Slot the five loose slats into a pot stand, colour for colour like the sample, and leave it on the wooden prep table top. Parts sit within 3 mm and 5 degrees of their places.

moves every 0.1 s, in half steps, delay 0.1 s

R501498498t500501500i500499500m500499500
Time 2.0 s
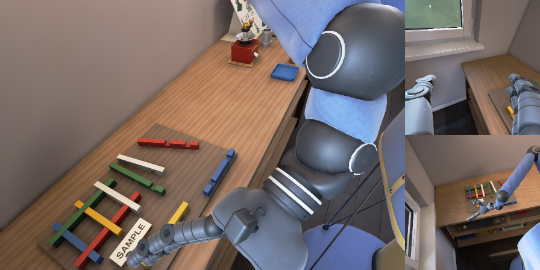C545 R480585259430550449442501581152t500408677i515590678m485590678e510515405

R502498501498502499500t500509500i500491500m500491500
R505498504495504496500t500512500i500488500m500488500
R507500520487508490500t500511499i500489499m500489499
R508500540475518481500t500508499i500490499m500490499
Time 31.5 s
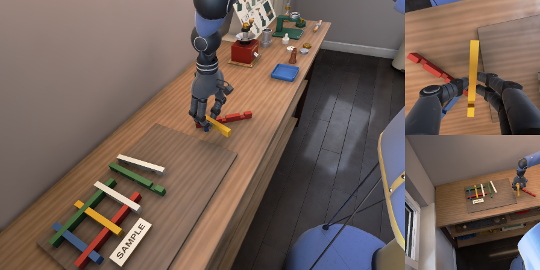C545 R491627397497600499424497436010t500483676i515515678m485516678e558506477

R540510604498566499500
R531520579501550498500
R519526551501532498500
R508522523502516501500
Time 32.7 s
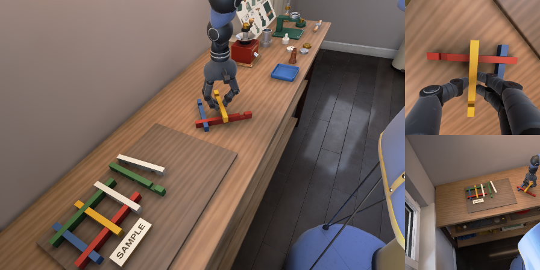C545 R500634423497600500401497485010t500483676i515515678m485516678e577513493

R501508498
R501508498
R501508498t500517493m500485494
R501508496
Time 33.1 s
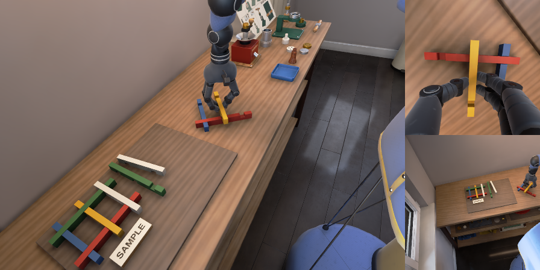C545 R500636423497600500401497485010t500483676i515515678m485516678e577514493

R501508496e499506502
R501508496e501504503
R501508498
R501508498
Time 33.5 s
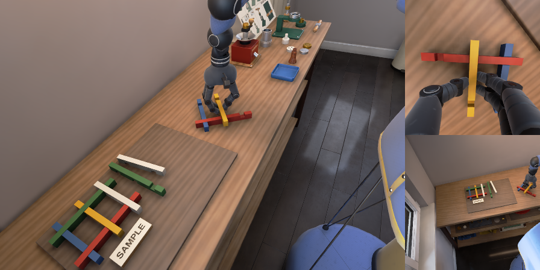C545 R500639423497600500401497485010t500483676i515515678m485516678e576515492

R501508498
R501508498
R503504499
hold
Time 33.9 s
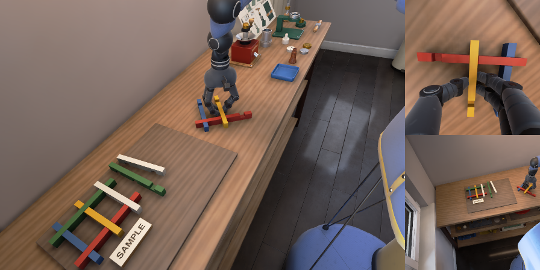C545 R500641423497600500401497485010t500483676i515515678m485516678e575517493

hold
R501498496
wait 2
Rt500509497i500492497m500492497
Rt500499500i500499500m500499500
Rt500499500i500501500m500501500
Rt500498500i500503500m500503500
Rt500497500i500504500m500504500
R501498498t500492500i500509500m500509500
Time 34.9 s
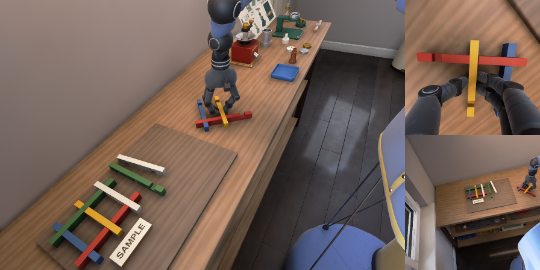C545 R500641423497600500401497485015t500480677i515518678m485518678e575517493

Rt500492500
Rt500495500
hold
hold
hold
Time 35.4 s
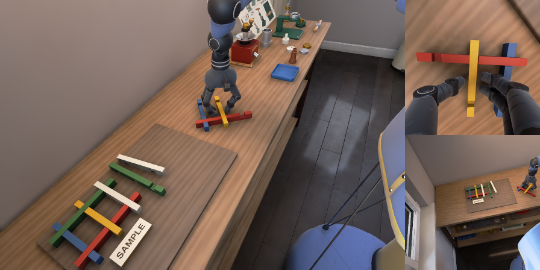C545 R500641423497600500401497485031t500472677i515526679m485526678e575517493

hold
R501484498t500502499i500497499m500498499
R501468498t500508498i500492498m500493498
R500446496t500503499i500497499m500497499e515474500
R497434490t500509497i500493498m500493498e513466494
R488442476500494500500t500498501i500503501m500502501e493470484
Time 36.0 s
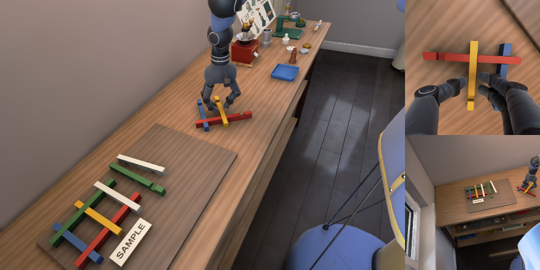C545 R500635423497600500401497485022t500477675i515521677m485522677e577514493

R473464459501488498500i500503501e467480474
R453484436501480498500e434486454
R435494414501474498500e414488440
R426496399501470498500e402490426
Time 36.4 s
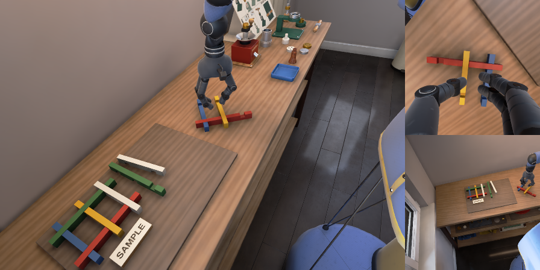C545 R494627415498600500403498476024t500476676i515523678m485523678e570508486

R425498397500468500500e405494421
R425498397500466500500e408496418
R425496397502466501500e412498413
R426496395502468501500e416500408
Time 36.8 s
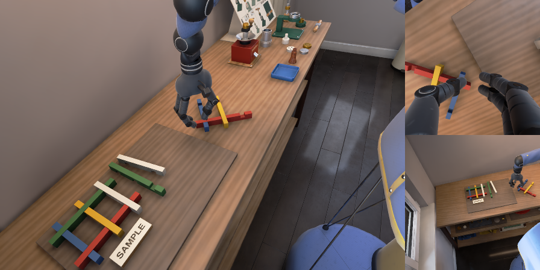C545 R478627393499600500411499454025t500476676i515523678m485524678e549505468

R426498395499468502500e423502407
R423498396499468502500e427502402
R425498397499466502500e431504397
R425496397500468500500e437506395
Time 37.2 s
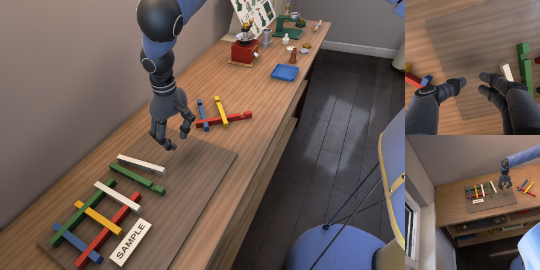C545 R459627368500600500427500431025t500476676i515523678m485524678e528504440

R428498400500468500500e442508393
R438502413501472503500e452510405
R450506431501478503500e463514425
R468506457499486502500e476514452
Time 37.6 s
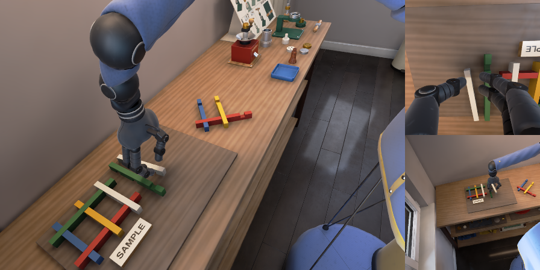C545 R445628348501600501444501417025t500476676i515523678m485524678e518505419

R485506479499494502500
R497502492
hold
R501498498
